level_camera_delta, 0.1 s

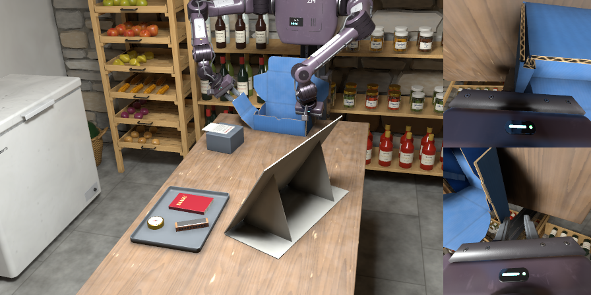R 30 765 2014, 67 73 10, -72 62 33, 28. L 340 829 1869, 20 86 47, -91 -2 41, 9. Base. Camera 1694, -3 45 89, 100 6 0

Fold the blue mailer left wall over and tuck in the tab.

R524478488509497507527 L498502502501500497496 B500500500
